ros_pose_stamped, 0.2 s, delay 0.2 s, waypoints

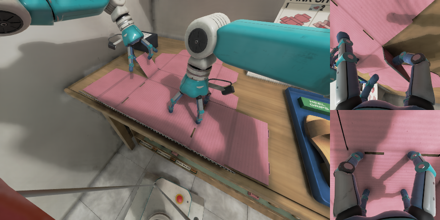R 414 47 13, 0 0 -100, -64 77 0, 119, tips 0 -66 123, 67 0 122, 0 66 123, -66 0 123. L 542 282 69, -6 -49 -87, 11 86 -49, 44, tips 0 29 111, 90 0 114, 0 -29 111, -92 0 112. Base. Head 22 51. Camera 145 29 307, 58 24 -78, 38 -93 0
right_pose: {position: {x: 0.4140, y: 0.0473, z: 0.0132}, orientation: {x: -0.339, y: 0.941, z: 0.002, w: 0.002}}
right_gripper: {position: 0.1192}
right_thumb: {thumb_x: 0.0000, thumb_y: -0.0661, thumb_z: 0.1226}
right_index: {index_x: 0.0675, index_y: 0.0000, index_z: 0.1223}
right_middle: {middle_x: 0.0000, middle_y: 0.0665, middle_z: 0.1228}
right_ring: {ring_x: -0.0655, ring_y: 0.0000, ring_z: 0.1228}
left_pose: {position: {x: 0.5424, y: 0.2821, z: 0.0689}, orientation: {x: -0.060, y: -0.965, z: 0.254, w: 0.013}}
left_gripper: {position: 0.0444}
left_thumb: {thumb_x: 0.0000, thumb_y: 0.0292, thumb_z: 0.1112}
left_index: {index_x: 0.0902, index_y: 0.0000, index_z: 0.1136}
left_middle: {middle_x: 0.0000, middle_y: -0.0285, middle_z: 0.1110}
left_ring: {ring_x: -0.0921, ring_y: 0.0000, ring_z: 0.1121}
base: {forward: 0.0000, left: 0.0000, turn_left: 0.000}
head: {pan: 0.389, tilt: 0.894}

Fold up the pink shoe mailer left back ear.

right_pose: {position: {x: 0.4123, y: 0.0443, z: -0.0038}, orientation: {x: -0.335, y: 0.942, z: 0.001, w: 0.002}}
right_gripper: {position: 0.1150}
right_thumb: {thumb_x: 0.0000, thumb_y: -0.0644, thumb_z: 0.1236}
right_index: {index_x: 0.0638, index_y: 0.0000, index_z: 0.1236}
right_middle: {middle_x: 0.0000, middle_y: 0.0639, middle_z: 0.1239}
right_ring: {ring_x: -0.0629, ring_y: 0.0000, ring_z: 0.1242}
left_pose: {position: {x: 0.5358, y: 0.2257, z: 0.0845}, orientation: {x: -0.071, y: -0.972, z: 0.221, w: -0.028}}
left_gripper: {position: 0.0434}
left_thumb: {thumb_x: 0.0000, thumb_y: 0.0276, thumb_z: 0.1111}
left_index: {index_x: 0.0945, index_y: 0.0000, index_z: 0.1098}
left_middle: {middle_x: 0.0000, middle_y: -0.0288, middle_z: 0.1111}
left_ring: {ring_x: -0.0958, ring_y: 0.0000, ring_z: 0.1084}
base: {forward: -0.0005, left: 0.0000, turn_left: -0.001}
head: {pan: 0.386, tilt: 0.894}
